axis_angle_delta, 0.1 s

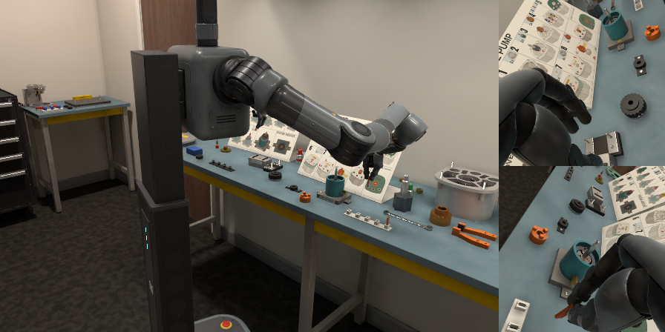R 552 -187 969, -7 5 -100, -8 99 6, 0, tips 16 37 124, 24 51 125, 6 44 65, -13 41 59. L 393 378 1039, 0 0 -100, -70 71 0, 35, tips 17 -21 124, 26 -72 125, 6 -72 125, -13 -41 67. Base. Camera -370 -1119 1443, 42 84 -34, 90 -44 1

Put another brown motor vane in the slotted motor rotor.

right position: 1.0 5.9 0.6; rotation: -0.16 0.20 0.97 11.0; thumb: 0.3 0.9 -0.2; index: -0.1 -0.7 -0.2; middle: 0.0 0.0 0.0; ring: 0.0 0.0 0.0
left position: 0.0 0.0 0.0; rotation: -0.90 0.43 0.01 0.1; gripper: 3.5; thumb: 0.0 0.0 0.0; index: 0.0 0.0 0.0; ring: 0.0 0.0 0.0
base: 0.0 0.0 0.0
